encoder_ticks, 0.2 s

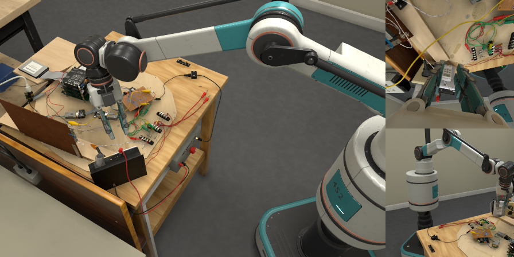R joints 31 72 113 15 103 51, 746 -358 124, -6 33 -94, -99 -16 0, 31. Torso joints 139. Camera 696 293 947, -17 -57 -80, -96 27 2
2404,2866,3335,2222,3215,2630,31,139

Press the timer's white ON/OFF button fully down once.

2403,2862,3334,2222,3216,2630,29,139
